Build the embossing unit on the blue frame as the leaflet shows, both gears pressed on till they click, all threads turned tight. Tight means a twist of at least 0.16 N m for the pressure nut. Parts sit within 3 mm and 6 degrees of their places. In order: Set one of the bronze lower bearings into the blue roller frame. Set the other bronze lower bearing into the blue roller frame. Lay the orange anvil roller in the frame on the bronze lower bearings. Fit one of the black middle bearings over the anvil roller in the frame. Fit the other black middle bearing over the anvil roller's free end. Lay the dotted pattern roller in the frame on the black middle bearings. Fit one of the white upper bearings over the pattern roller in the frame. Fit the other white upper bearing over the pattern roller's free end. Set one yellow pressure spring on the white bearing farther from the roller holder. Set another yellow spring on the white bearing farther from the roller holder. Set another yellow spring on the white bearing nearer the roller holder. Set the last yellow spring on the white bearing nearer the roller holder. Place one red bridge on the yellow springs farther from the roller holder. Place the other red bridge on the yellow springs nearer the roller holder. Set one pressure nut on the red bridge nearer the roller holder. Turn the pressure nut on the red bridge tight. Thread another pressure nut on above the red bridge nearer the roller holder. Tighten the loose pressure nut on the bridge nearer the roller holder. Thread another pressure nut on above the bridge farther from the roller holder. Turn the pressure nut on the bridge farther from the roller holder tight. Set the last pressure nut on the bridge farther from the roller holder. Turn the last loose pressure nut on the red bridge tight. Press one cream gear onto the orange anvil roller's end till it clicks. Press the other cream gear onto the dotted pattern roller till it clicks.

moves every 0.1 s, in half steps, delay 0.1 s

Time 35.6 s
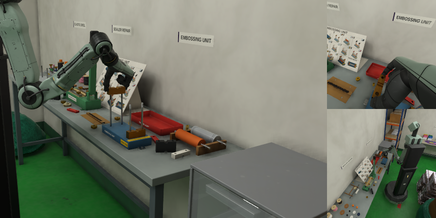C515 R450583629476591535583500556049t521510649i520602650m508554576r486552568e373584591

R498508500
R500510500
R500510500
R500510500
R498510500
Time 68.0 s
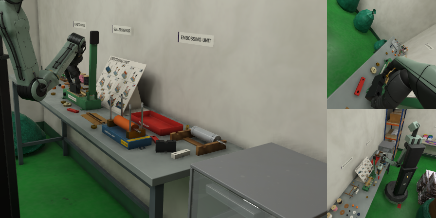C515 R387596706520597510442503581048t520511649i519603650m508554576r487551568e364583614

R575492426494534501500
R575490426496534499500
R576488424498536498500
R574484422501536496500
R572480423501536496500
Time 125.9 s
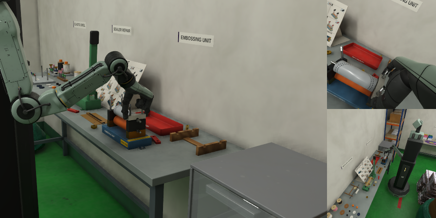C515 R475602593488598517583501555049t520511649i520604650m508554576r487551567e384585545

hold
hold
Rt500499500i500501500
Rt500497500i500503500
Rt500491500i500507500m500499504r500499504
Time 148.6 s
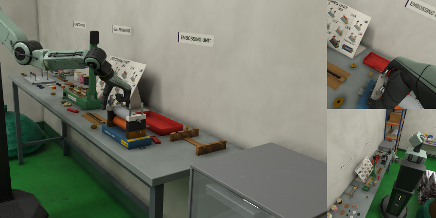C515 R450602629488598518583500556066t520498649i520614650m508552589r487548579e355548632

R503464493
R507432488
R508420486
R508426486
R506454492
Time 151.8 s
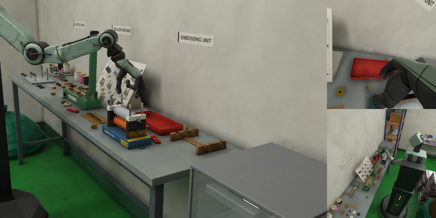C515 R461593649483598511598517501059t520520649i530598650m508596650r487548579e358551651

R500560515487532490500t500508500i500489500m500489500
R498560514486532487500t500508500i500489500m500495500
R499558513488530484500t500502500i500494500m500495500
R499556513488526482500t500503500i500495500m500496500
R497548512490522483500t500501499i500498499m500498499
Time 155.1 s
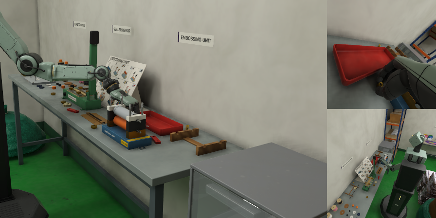C515 R463629654506600498590494457010t520543649i530573650m508571650r487548580e344565664

Rt500500499i500495500m500499499
Rt500504498i500499499m500498498r500500499
Rt501510497i499498499m500496498r500500497
Rt501515496i499497498m500494498r500500496
Rt501511497m500495498
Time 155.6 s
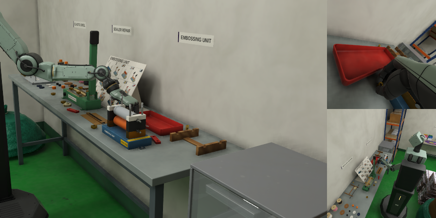C515 R463629654506600498590494457006t520545649i531570650m508569650r487548579e344565664

Rt500509497r500500496
hold
Rr500500497
Rr500501497
R500496500
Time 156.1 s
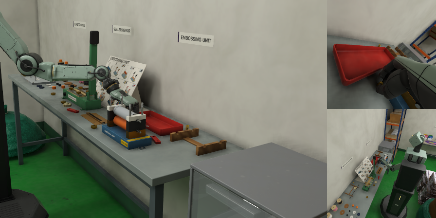C515 R463629654506600498590494457005t520546649i530570650m508569650r487548574e344565664

R501478498r500501497
R501458498
R504434500498502499500r500501497
R506416501498506499500
R513406501499510497500t500510497r500501498
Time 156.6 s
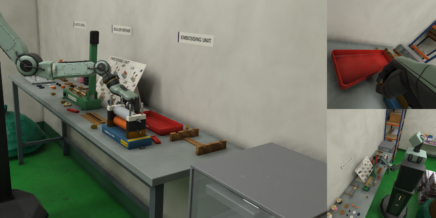C515 R463620654506600497590493457005t520546649i530570649m508569650r486550569e344565664

R514404502500512496500t500511496i499495498m499494497r500501499
R514402502499514493500t500513496i499494498
R511402500499516493500m500493497
R506404501501516494500
R502410496503518493500
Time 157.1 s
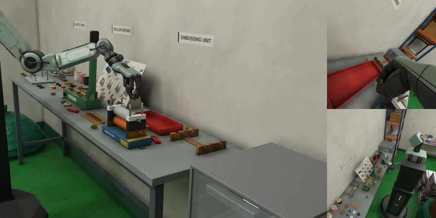C515 R467594654511599495583488446004t520546649i530570649m508568649r486551567e349561666

R491432481502522496500
R481454463501524503500
R470478443503526508500
R462498433502530510500
R462510437501528512500
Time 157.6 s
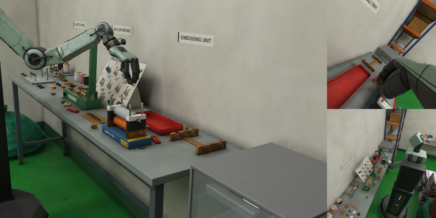C515 R463577647511599495570489429004t520546649i531570649m509569650r486551567e353558666

R468516449500522509500
R479518469499514506500
R489520484500508504500
R494514493
hold
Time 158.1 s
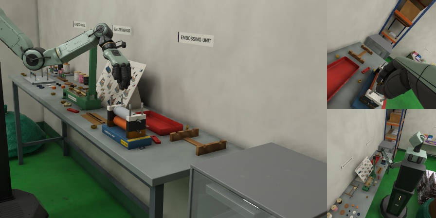C515 R456581635504600495557494418004t520546649i531570649m509569650r486551567e353558662

hold
hold
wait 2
R500504500
R497510501
R497512501
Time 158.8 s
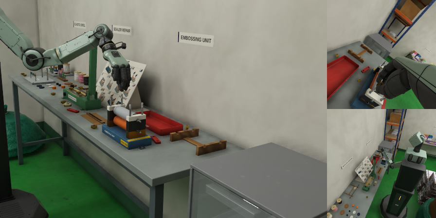C515 R455582635504600495556494418004t520546649i531570649m509569650r486551567e352558662

R499510502
R500510500
R500510500
R498510499
R498510499
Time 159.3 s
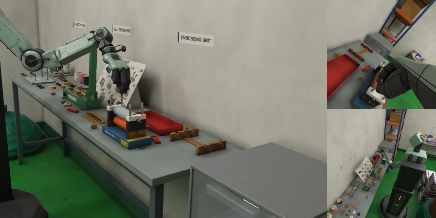C515 R455586635503600495556494418004t520546649i531570649m509569650r486551567e351559662

R500510500
R500510500
R500512500
R500512500
R500510500
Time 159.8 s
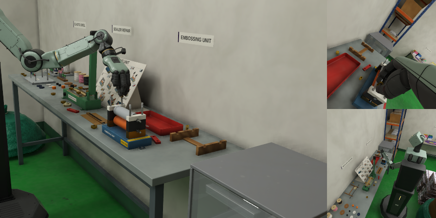C515 R455589635504600495556494418004t520546649i531570649m509569650r486551567e350560662

R500510500
R498512499
R498516499
R500514500
R500510500
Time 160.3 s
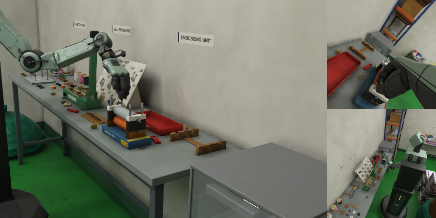C515 R455592635503600495556494418004t520546649i531570649m509569650r486551567e349561662

R500510500
R500510500
R500510500
R500510500
R500510500
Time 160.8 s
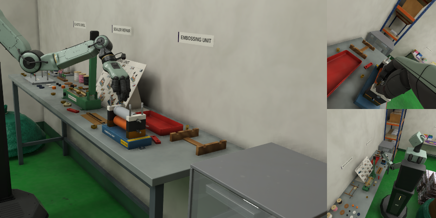C515 R455595635504600495556494418004t520546649i531570649m509569650r486551567e349562662

R500510500
R500508500t500507498i500497499m500497499
Rt500499500i500499500m500499500
Ri500501500m500501500
hold
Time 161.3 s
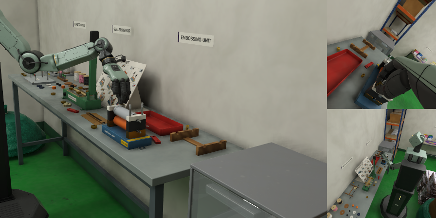C515 R455597635504600495556494418005t520545649i531570649m509569650r486551567e348562662

Rt500500499i500501500m500501500
Rt500499500i500502500m500501500
Rt500495500i500505500m500505500r500500501
Rt500489500i499510500m500510499r500498506
Ri500509500m500510499r500499506
Ri500505500m500505500r500499506
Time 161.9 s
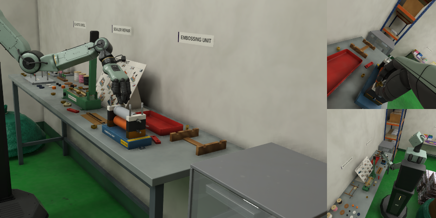C515 R455597635504600495556494418017t520540649i531577650m509575650r487551569e348562662

Ri500500501r500499506
Ri500498500r500499506
Rm500499500r500499504
hold
Ri500499500
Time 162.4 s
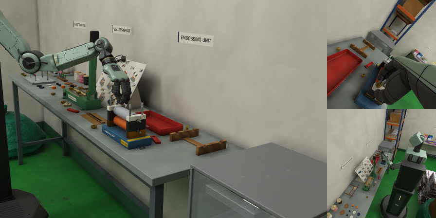C515 R455597635504600495556494418028t520533648i531580650m509580650r487548579e348562662

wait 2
R499472502
R496442505501498498500
R491420516501494494500
R481418529501488492500
R469434545502480490500
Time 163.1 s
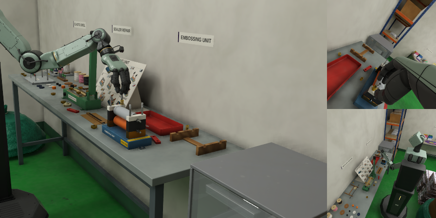C515 R454584637507600496559492420027t520533648i531579650m509580650r487548579e349562663

R459460558503474493500
R448492569503468499500
R442518573502466505500
R439532574503466508500
R435534574502464510500
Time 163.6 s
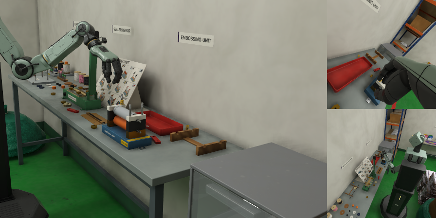C515 R440579655510599500578492438027t520533648i531579650m509580650r487548579e337570666

R431534572500464509500
R428530569500464509500
R425526565500464509500
R422524562500464509500
R421522559500462509500
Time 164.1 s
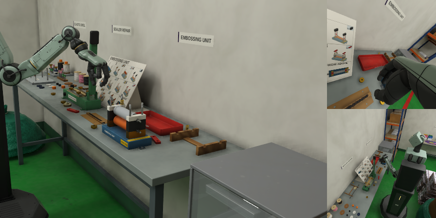C515 R421587674503600502595498468027t520533648i531579650m509580650r487548579e321579669

R420518557499462506500
R417516553500462504500
R416512550500464504500
R416508546499464506500
R416506542500464504500
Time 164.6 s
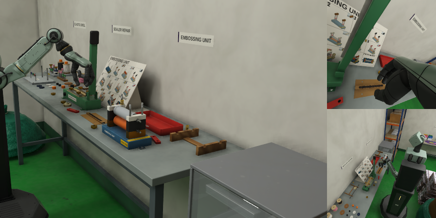C515 R398590688499600500600501502027t520533648i531579650m509580650r487548579e303584668

R426506533500468504500
R443504525498476504500
R468502514499486502500
hold
hold
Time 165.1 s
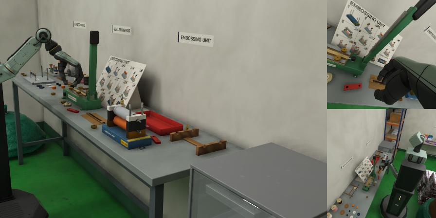C515 R383591695497600498597503524027t520533648i531579650m509580650r487548579e291586667

hold
B499500499
B494500494
B486500485
B476501473
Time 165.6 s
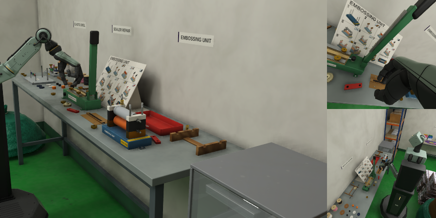C515 R383591694497600499597504523027t520533648i531579650m509580650r487548579e291586667

B467501463
B460502455
R497500501 B454502448
R500500500 B449503443
B446503440
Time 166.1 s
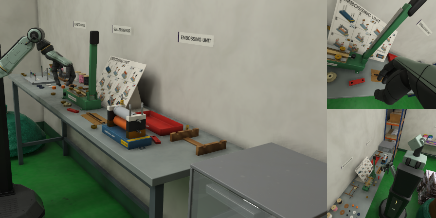C515 R373591694496600499600504507027t520533648i531579650m509580650r487548579e279586681

R500500502 B445503440
R500500500 B446503441
B449503443
B455502449
B461502457
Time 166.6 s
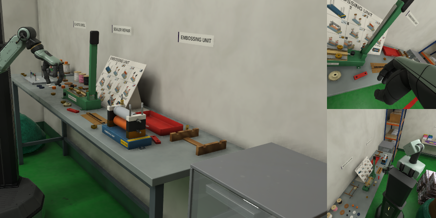C515 R359591697497600500599503483027t520533648i531579650m509580650r487548579e265586705

B468501465
B476501475
R502500500 B486501484
B495501495
B500500507
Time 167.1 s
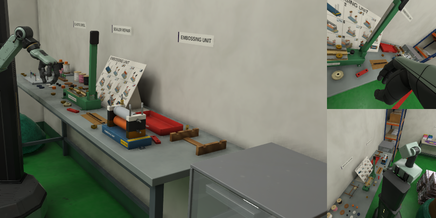C515 R354591700497600500596503473027t520533648i531579650m509580650r487548579e260586720

B501500518
B501500528
R500500506 B500500538
B500500546
B500501553
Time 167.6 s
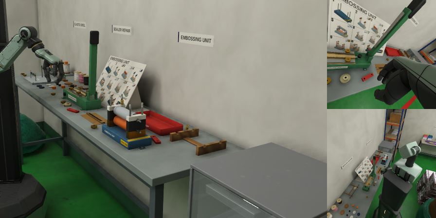C515 R358591710496600500599503483027t520533648i531579650m509580650r487548579e262586720

B500501557
B500501560
B500501561
B499501560
B499501557
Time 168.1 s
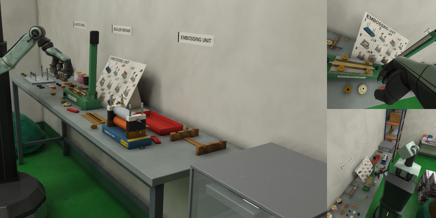C515 R362591735496600499600504506027t520533648i531579650m509580650r487548579e266586724

B500501551
B500501544
B500501536
B500501526
B500501515
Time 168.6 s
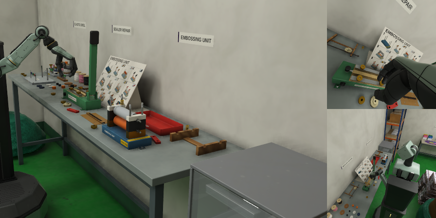C515 R362591755497600499597504523027t520533648i531579650m509580650r487548579e270586727

R499500497
hold
hold
hold
R518506519502506501500 B500500500
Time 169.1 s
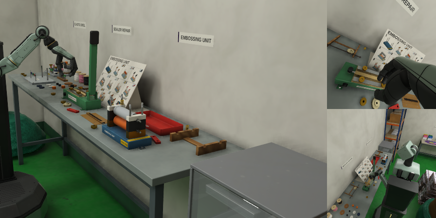C515 R361591756497600499597503525027t520533648i531579650m509580650r487548579e270586728

R539514540504514502500
R553518557503520503500
R560520571505522502500
R558518581504522500500
R553514583505522498500
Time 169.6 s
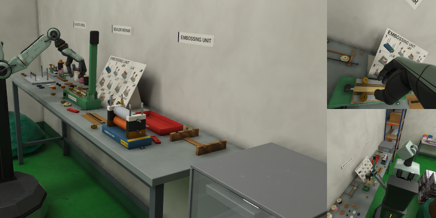C515 R374596771494600503599506509027t520533648i531579650m509580650r487548579e279584733

R548512588506522496500
R545510590504520495500
R540506592505518494500
R537506593505518494500
R539512590503520493500
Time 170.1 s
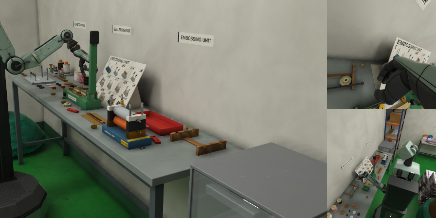C515 R386599796498600507599503490027t520533648i531579650m509580650r487548579e292579746

R543518585501522494500
R546524573498524495500
R548528563498524495500
R549532548496522494500
R549532533497520492500
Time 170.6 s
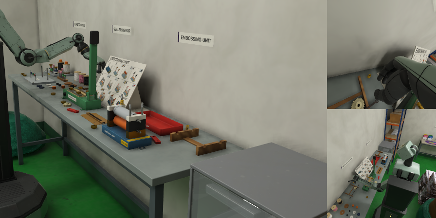C515 R399605816503600505595498469027t520533648i531579650m509580650r487548579e303570762

R547534521498520490500
R546536510498520490500
R548536502496518489500
R543534497496514489500
R535530496498512490500
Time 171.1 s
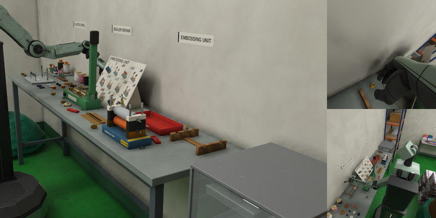C515 R412615820512599500587490452027t520533648i531579650m509580650r487548579e312559772

R522518495499508493500
R508506497
hold
hold
R501516498
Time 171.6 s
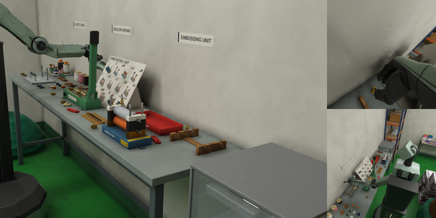C515 R416618820516599499585486449027t520533648i531579650m509580650r487548579e316554776

R503532497
R504538495
R505534498
R504530500
R503524499
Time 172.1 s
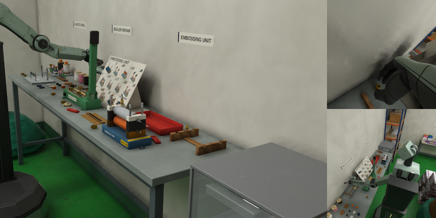C515 R417627819516599499585486449027t520533648i531579650m509580650r487548579e318551777

R503514499
hold
hold
Rt500501500i500499500m500499500
Rt500504500i500496500m500495500
Ri500496500
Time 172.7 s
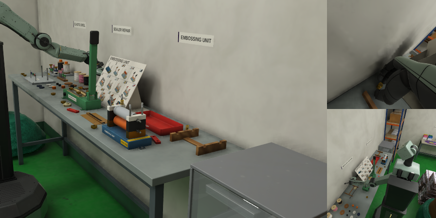C515 R418629819516599499585486449026t520533648i531579650m509579650r487548579e320548778

Rt500504500i500496500m500495500
Rt499504500i500496500m500495500
Ri500496500m500495500
Rt500504500i500495500m500495500
Rt500504500i500495500m500495500
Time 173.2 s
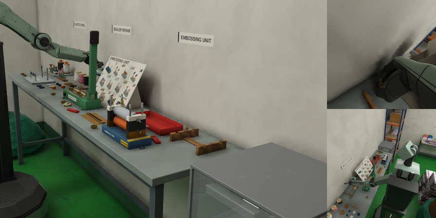C515 R418629819516599499585486449013t519539649i531572650m509571650r487548579e320548778

Rt500504500i500495500m500495500
Rt500499500i500495500m500499500
Rt500501500i500499500m500499500
Rt500507498i499498499m499497498
Rt501512496i499497498m499495497r500500496
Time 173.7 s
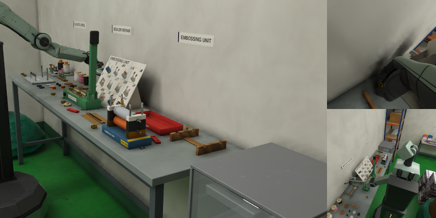C515 R418629819516599499585486449008t519541649i531567650m509568650r487548579e320548778

Rt501511497m499495498
Ri499496498
Rr500500497
Ri499495499m500495498r500500497
Rr500500497
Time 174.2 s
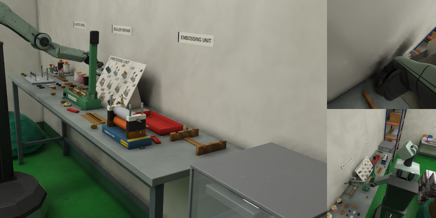C515 R418629819516599499585486449005t520543648i530567649m508567650r487549574e320548778

Rr500501497
R500496500
R500482500t500509497r500501497
R499466502
R495450502503500499500r500501497
